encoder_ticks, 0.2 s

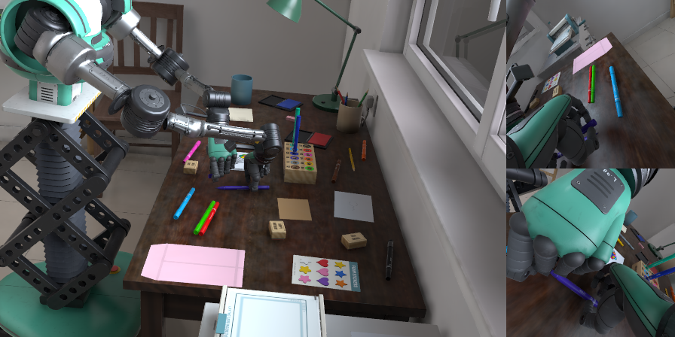R joints 65 18 -71 47 101 -72 -89, 542 -68 6, -1 0 -100, -26 97 0, 13, tips 17 27 106, 18 67 107, 6 43 74, -10 40 65, -21 39 59. L joints 49 16 -66 89 54 -59 -16, 441 -100 36, 1 1 -100, -27 96 1, 1, tips 18 -36 106, 18 -58 107, 7 -46 62, -10 -43 56, -22 -41 51. Torso joints 261. Base. Camera 570 -1510 780, -2 90 -44, 100 6 8
2790,2251,1245,2579,3192,1224,1041,13,17,27,106,18,67,107,6,43,74,-10,40,65,-21,39,59,2606,2235,1301,3058,2664,1376,1863,1,18,-36,106,18,-58,107,7,-46,62,-10,-43,56,-22,-41,51,261,0,0,2048

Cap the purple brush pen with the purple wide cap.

2806,2209,1250,2502,3192,1214,1008,14,17,26,106,17,68,108,6,43,74,-10,40,66,-21,40,59,2623,2224,1313,3013,2690,1380,1828,0,19,-44,103,20,-51,103,7,-46,62,-10,-43,56,-22,-41,51,261,0,0,2048
